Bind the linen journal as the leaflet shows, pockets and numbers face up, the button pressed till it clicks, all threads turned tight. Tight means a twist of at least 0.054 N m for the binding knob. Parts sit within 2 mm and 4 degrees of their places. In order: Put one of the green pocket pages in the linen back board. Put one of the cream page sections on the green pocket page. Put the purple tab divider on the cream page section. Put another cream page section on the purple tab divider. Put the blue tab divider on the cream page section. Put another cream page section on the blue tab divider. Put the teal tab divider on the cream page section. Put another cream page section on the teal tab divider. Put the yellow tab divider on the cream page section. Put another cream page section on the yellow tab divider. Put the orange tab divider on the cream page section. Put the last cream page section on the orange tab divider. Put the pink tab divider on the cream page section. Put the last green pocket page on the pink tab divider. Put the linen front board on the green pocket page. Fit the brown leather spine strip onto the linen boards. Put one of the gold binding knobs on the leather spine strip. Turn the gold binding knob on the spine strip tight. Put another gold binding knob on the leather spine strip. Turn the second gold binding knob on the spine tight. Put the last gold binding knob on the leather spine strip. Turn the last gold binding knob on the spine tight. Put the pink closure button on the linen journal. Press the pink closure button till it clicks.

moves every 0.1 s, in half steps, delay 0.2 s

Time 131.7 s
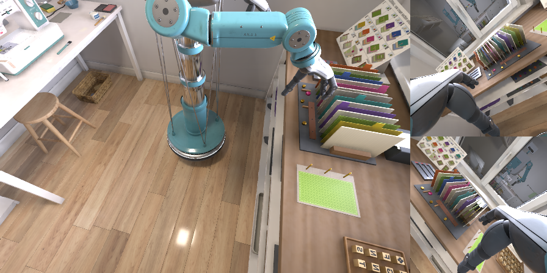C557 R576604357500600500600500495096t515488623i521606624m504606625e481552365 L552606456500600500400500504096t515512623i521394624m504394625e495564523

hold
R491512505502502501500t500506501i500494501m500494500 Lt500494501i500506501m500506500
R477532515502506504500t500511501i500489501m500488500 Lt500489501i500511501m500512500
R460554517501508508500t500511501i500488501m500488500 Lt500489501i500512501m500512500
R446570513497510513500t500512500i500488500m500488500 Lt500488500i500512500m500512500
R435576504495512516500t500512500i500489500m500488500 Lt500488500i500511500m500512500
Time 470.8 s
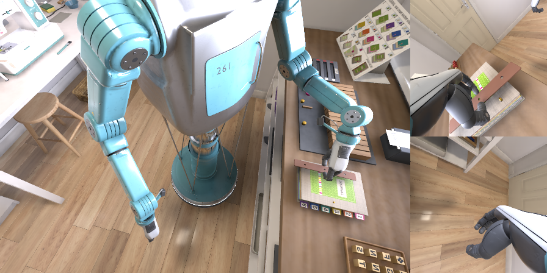C557 R440712279451584524540546421040t515519625i521574625m504575626e426613335 L609665319504600499525500597012t517472607i518435608m506456564e584614405

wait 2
L515500504
L529498508
L537502512498498499500
L534506512
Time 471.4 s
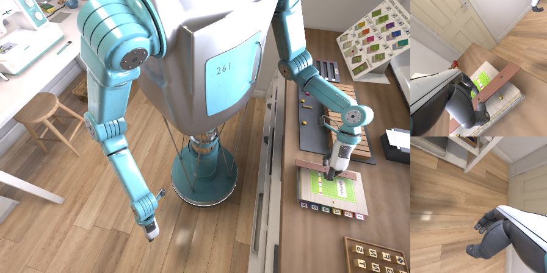C557 R440712279451584524540546421040t515519625i521574625m504575626e426613335 L611665319504600499526500597012t517472607i518435608m506456564e584614405

L529510508
L523510506
L513508503
hold
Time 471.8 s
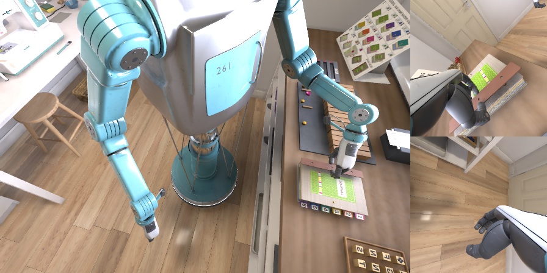C557 R440712279451584524540546421040t515519625i521574625m504575626e426613335 L618667321505600498525500597012t517472607i518435608m506456564e588612405

L500500500
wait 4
L498500499
Lt501498499i500504498m500499500
hold
hold
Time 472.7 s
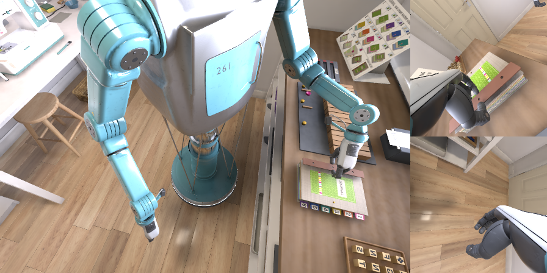C557 R440712279451584524540546421040t515519625i521574625m504575626e426613335 L619667321505600499525500597012t517472607i518435608m506456564e588612404

L499506502500500497500
L499512502
L499516502
L502516501
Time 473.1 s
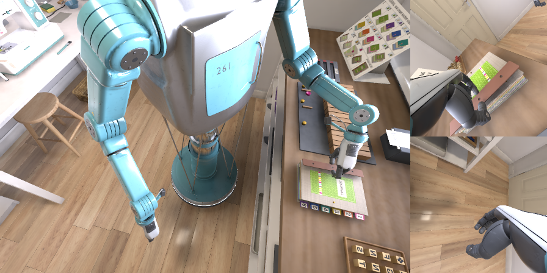C557 R440712279451584524540546421040t515519625i521574625m504575626e426613335 L619668322506600498525500597012t518473607i517435608m506456564e587612405

L500514500
L500508500t499497498i501504499
Lt499497499i500503500
hold
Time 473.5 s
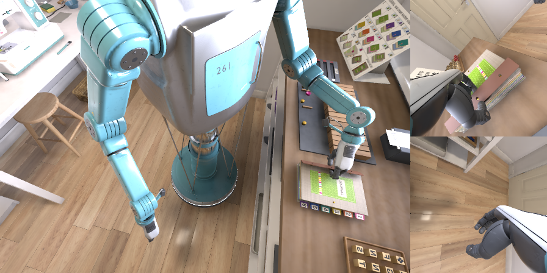C557 R440712279451584524540546421040t515519625i521574625m504575626e426613335 L619670322506600498525500597010t518471606i518438606m506456564e587612404

Lt500497500i500502500
Lt500497499i500502500
Lt500497499i500502500
hold
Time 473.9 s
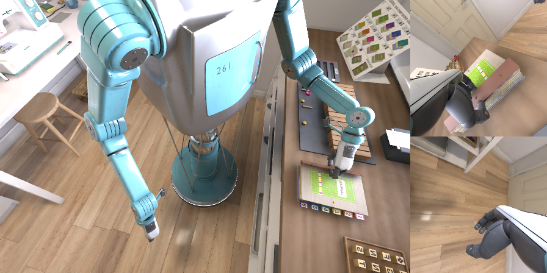C557 R440712279451584524540546421040t515519625i521574625m504575626e426613335 L619670322506600498525500597006t518469606i518441606m506455564e587612404

hold
L500490497
L498478496
L494472495t500497499i501503500
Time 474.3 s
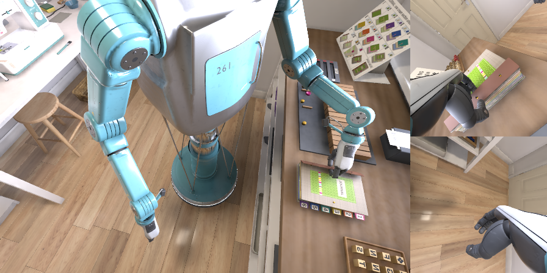C557 R440712280451584524540546421040t515519625i521574625m504575626e426613335 L619670322506600498525500597004t518468606i519443607m506455564e587612404

L487478497
L477488494i500503499
L468498492t500496499i500503499
L465502489
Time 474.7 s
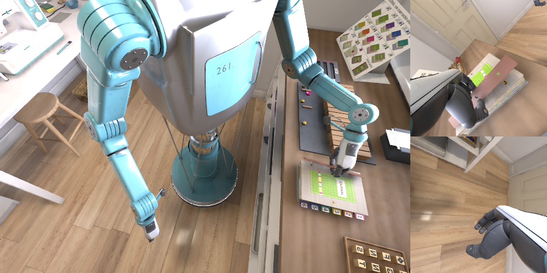C557 R440712279451584524540546421040t515519625i521574625m504575626e426613335 L617665321506600498525500597002t518466606i519444607m506455564e587612405

L468502492e478510498
L481502495t500496498
Li501503499
hold
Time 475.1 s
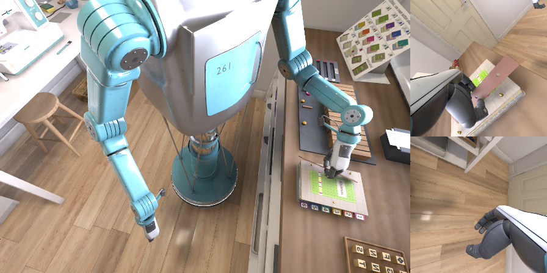C557 R440712279451584524540546421040t515519625i521574625m504575626e426613335 L611665319506600498525500597000t518466606i519445607m506455564e584614405

L500500500i500503499
L500500497
L508500481500500503500
L516498464501500506500
L522498454502502507500
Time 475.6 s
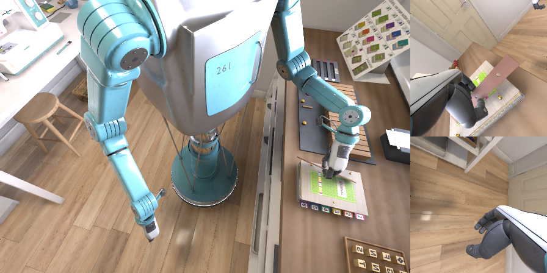C557 R440712279451584524540546421040t515519625i521574625m504575626e426613335 L610665318506600498525500597000t518465606i519445607m506455564e584614403

L522500454502502507500
L518508466502500504500
L511518480500500503500
L504522493
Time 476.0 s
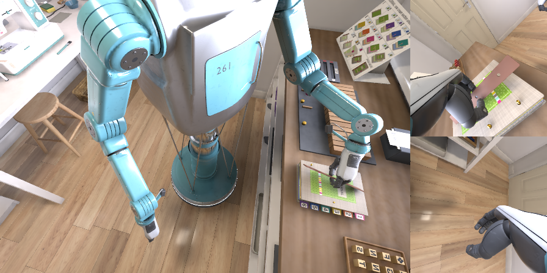C557 R440712279451584524540546421040t515519625i521574625m504575626e426613335 L614665310501600500526500597000t518465606i519445608m506455564e587610394

L501520498t500497499i501502499
L500512500t500499499i500501499
Lt500501500i500500499
Li500499499
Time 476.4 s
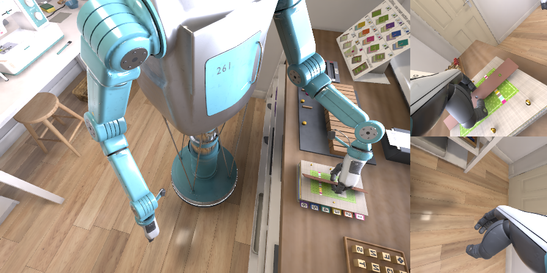C557 R440712279451584524540546421040t515519625i521574625m504575626e426613335 L615669307500600500526500597001t518466607i519445608m506455564e588608389

Lt500502500i500498499
Lt501503500i500498499
Lt500506501i499493500m500500502
Lt499510500i498487500m500501505
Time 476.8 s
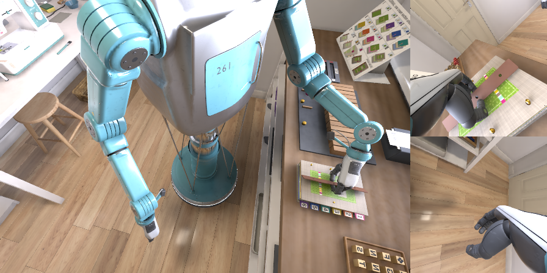C557 R440712279451584524540546421040t515519625i521574625m504575626e426613335 L615670307500600500526500597003t518467607i519443608m506455564e587608389

Lt498512501i498485500m500500506
Lm500500506
Lt499504499m500500505
hold
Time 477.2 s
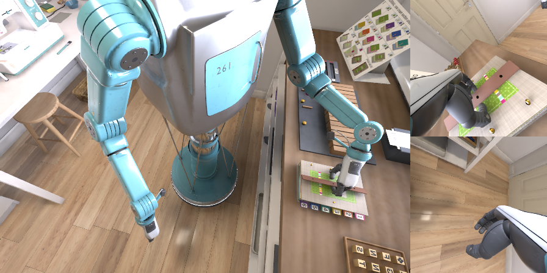C557 R440712279451584524540546421040t515519625i521574625m504575626e426613335 L615670307500600500526500597019t517477607i517431608m506456569e587608389

L500496500
L500482500m500500501
L500468500
L500462500e513498513
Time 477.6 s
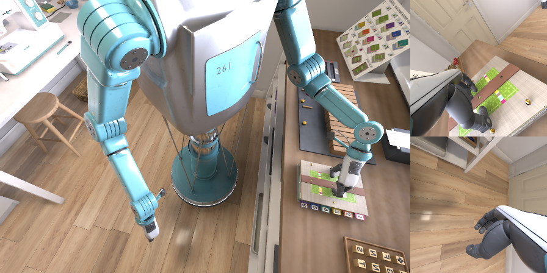C557 R440712279451584524540546421040t515519625i521574625m504575626e426613335 L615669307500600500526500597025t516481606i516426608m506456574e588608389

L500464500
L500478500
hold
hold
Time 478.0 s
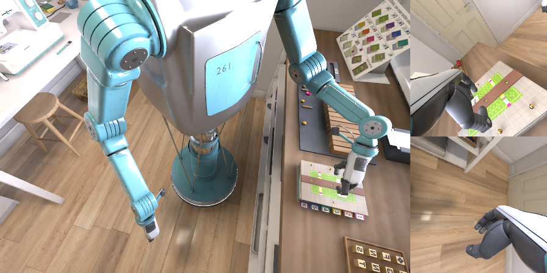C557 R440712279451584524540546421040t515519625i521574625m504575626e426613335 L615661307500600500526500597025t516481606i516426608m506456574e590608392

hold
L501520496i500501500
L501538493t500498500i500503499m500500498
L498536493t500500501i500501500m500501500
L498526496t500498500i500502500m500500499
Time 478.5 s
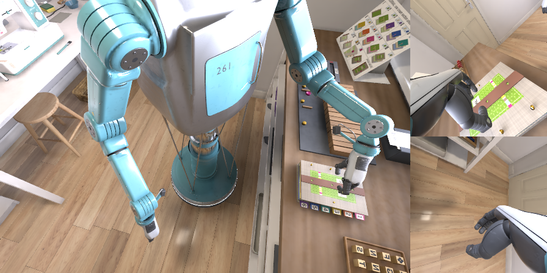C557 R440712279451584524540546421040t515519625i521574625m504575626e426613335 L615664307500600500526500597025t516481606i516426608m506456574e589607390

L500520500t500499500i500499500m500500501
L500514500
L500508500i500499500
hold
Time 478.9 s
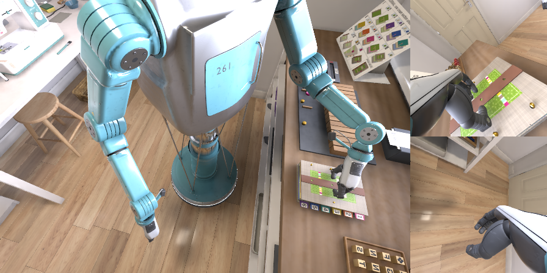C557 R440712279451584524540546421040t515519625i521574625m504575626e426613335 L615670306500600500526500597022t516479606i517428607m506456574e588607388

hold
Lt501497500i500502500
Lt501495500i500505500
hold
Li501505500
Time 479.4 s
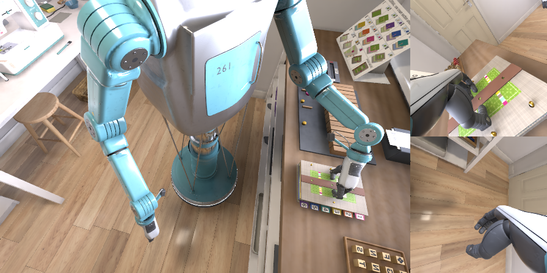C557 R440712279451584524540546421040t515519625i521574625m504575626e426613335 L615670306500600500526500597019t517477606i517429607m506456574e588607388

Li500505500
Lt500499500
Lt500498500i500505500
Lt500499500i500500501
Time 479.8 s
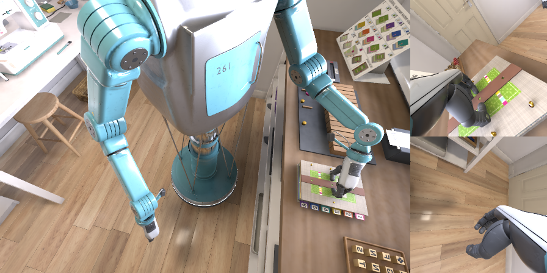C557 R440712279451584524540546421040t515519625i521574625m504575626e426613335 L615670306500600500526500597014t517474606i517434607m506456574e588607388

Lt500499499i500502499m500500499
Lt500497498i500503498m500500497
Lt500498499i501503498
Lt500496499i501505499m500500497
Lt500497499m500500497
Li501505498m500500497
Lm500500497
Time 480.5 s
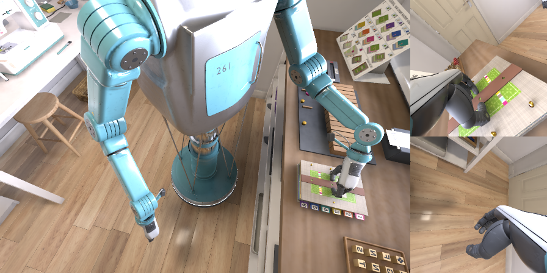C557 R440712279451584524540546421040t515519625i521574625m504575626e426613335 L615670306500600500526500597013t517473607i518435608m506456570e588607388

hold
L500494500m500500497
L499486502
L497476503
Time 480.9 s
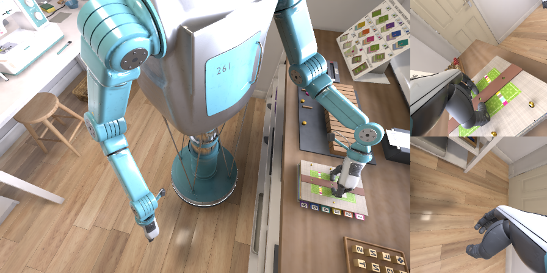C557 R440712279451584524540546421040t515519625i521574625m504575626e426613335 L615670306500600500526500597013t517473607i518435608m506456567e588607388

L497472510
L489478530
L481490549
L477498556499500502500
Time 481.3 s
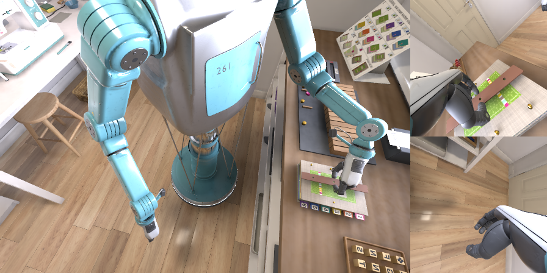C557 R440712279451584524540546421040t515519625i521574625m504575626e426613335 L614665308500600500526500597013t517473607i518435608m506456565e589608391

L481500549
L489500530
hold
hold
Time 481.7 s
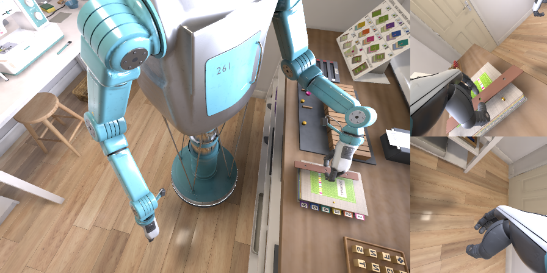C557 R440712280451584524540546421040t515519625i521574625m504575626e426613335 L610664319500600499526501597013t517473607i518435608m506456565e586613405

hold
hold
L522500505502500504500
L542500509503500505500
L546508510503498505500
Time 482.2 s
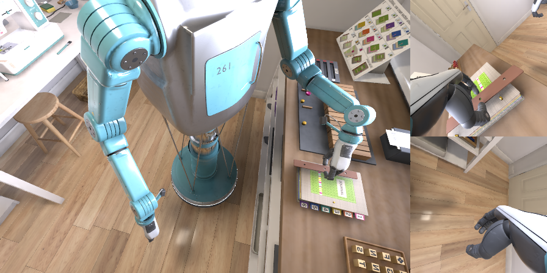C557 R440712279451584524540546421040t515519625i521574625m504575626e426613335 L610664319500600499526501597013t517473607i518435608m506456565e586613405

L536514509502498504500
L521510506
hold
hold
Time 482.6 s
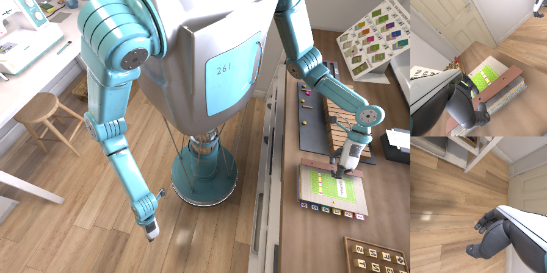C557 R440712279451584524540546421040t515519625i521574625m504575626e426613335 L618666321496600501525500597013t517473607i518435608m506456565e591610402

hold
L500508500
L500514500
L498516499
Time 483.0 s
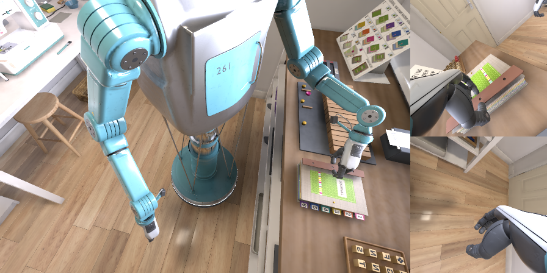C557 R440712279451584524540546421040t515519625i521574625m504575626e426613335 L619666321496600501525500597013t517473607i518435608m506456565e591609402

L498514499
L500510500
hold
hold
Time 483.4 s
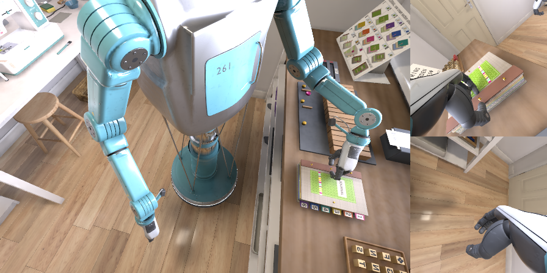C557 R440712279451584524540546421040t515519625i521574625m504575626e426613335 L619670321496600501525500597013t517473607i518435608m506456565e590610401

Li500504499m500499499
Lt500499500i500501500m500499500
Lt500501500i500499500m500501500
Lt500502500m500501501
Lt500503500i500497500
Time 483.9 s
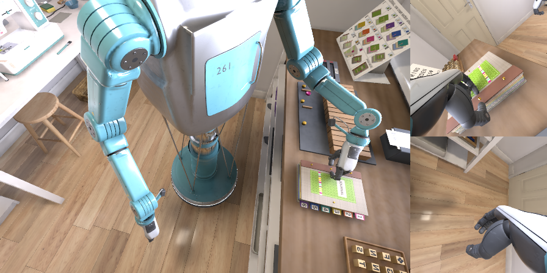C557 R440712279451584524540546421040t515519625i521574625m504575626e426613335 L619670321496600501525500597013t517473607i518435608m506456565e590610401

Lt499506500i499494500m500500503
Li499493500m500500506
Lt499503499m500500506
Lm500500505
Lm500500503
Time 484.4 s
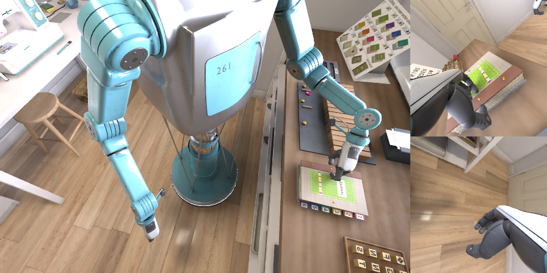C557 R440712279451584524540546421040t515519625i521574625m504575626e426613335 L619670321496600501525500597021t517479607i517429608m506457568e590610401

Li500500499m500500502
L501498498
L501494498
L500478500
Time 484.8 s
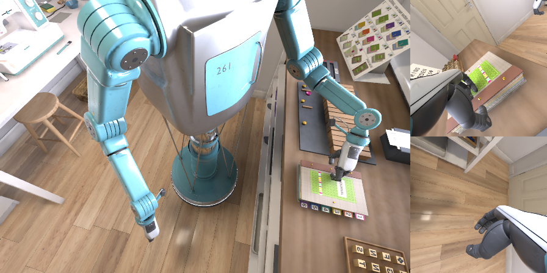C557 R440712279451584524540546421040t515519625i521574625m504575626e426613335 L619670321496600501525500597023t516480606i517427608m506457574e590610401

L499462502
L500456500
L500462500
L500476500
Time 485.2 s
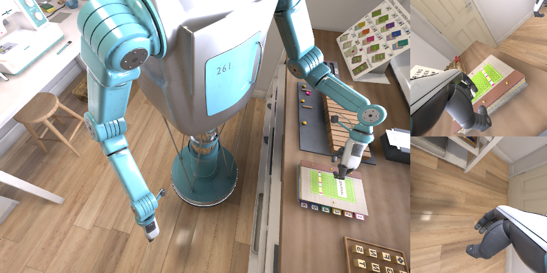C557 R440712279451584524540546421040t515519625i521574625m504575626e426613335 L619663321496600501525500597023t516480606i517427607m506457574e592609402

hold
hold
hold
Lt501500501i500499502m500500501
Lt501504509i500493511m499499512
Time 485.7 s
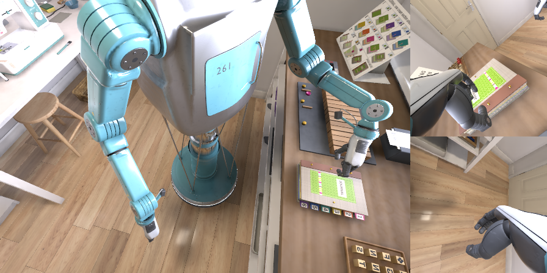C557 R440712279451584524540546421040t515519625i521574625m504575626e426613335 L619660321496600501525500597023t516480606i517427607m506457574e592609403

Lt501515516i501480517m499487534
Lt499527515i504473513m499456547
Lt500526508i506478505m501442537
Lt500518501i505491501m501452516
Lt499507500i504496500m501475502
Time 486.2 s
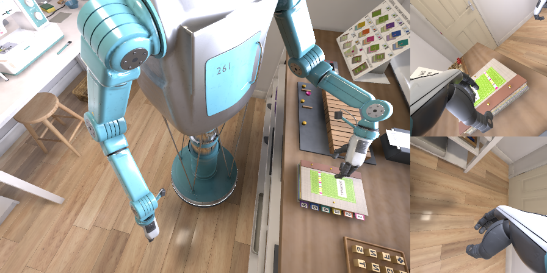C557 R440712279451584524540546421040t515519625i521574625m504575626e426613335 L619660321496600501525500597069t517500623i519401625m505432618e592609403

Lt498503499m501490499
hold
hold
L498492522500492500500t500492502i500506501m500506500
